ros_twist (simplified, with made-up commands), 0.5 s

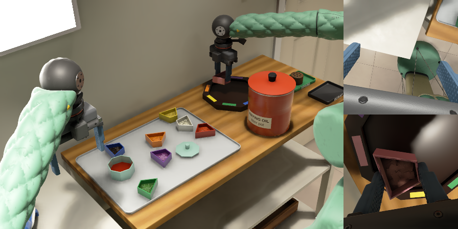R 883 -444 82, -1 0 -100, -100 6 1, 48. L 585 364 319, 0 0 -100, 0 -100 0, 110. Camera -181 707 982, 64 -52 -57, -66 -75 -5

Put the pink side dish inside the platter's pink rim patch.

right_twist: {linear: {x: 0.035, y: -0.044, z: -0.012}, angular: {x: 0.00, y: 0.00, z: -0.21}}
right_gripper: {position: 0.042}
left_twist: {linear: {x: -0.001, y: 0.001, z: 0.000}, angular: {x: 0.00, y: 0.00, z: 0.00}}
left_gripper: {position: 0.110}
